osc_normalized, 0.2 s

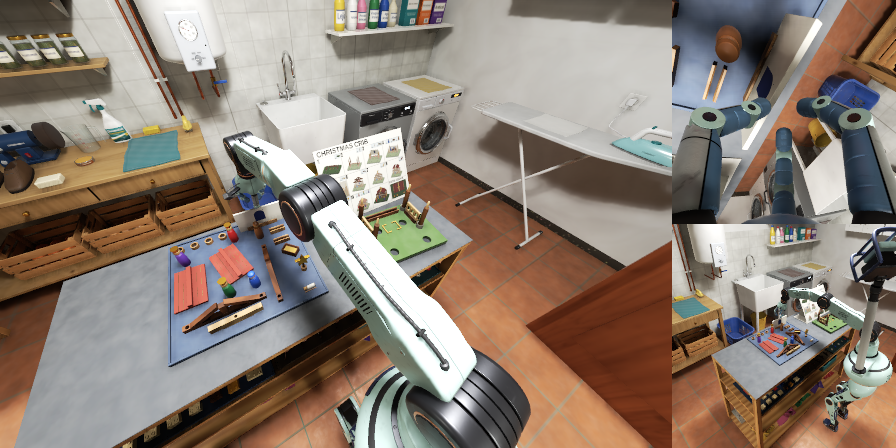R 744 131 138, 28 5 -96, 96 -4 28, 30, tips 0 -23 146, 20 11 147, -20 11 147. Base. Camera 41 171 684, 60 -33 -73, -48 -87 0

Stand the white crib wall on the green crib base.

[0.000, 0.000, 0.000, 0.005, 0.001, -0.003, 0.58, 0.000, 0.000, 0.000, 0.000, 0.000, 0.000, 0.000, 0.000, 0.000, 0.000, 0.000, 0.000]
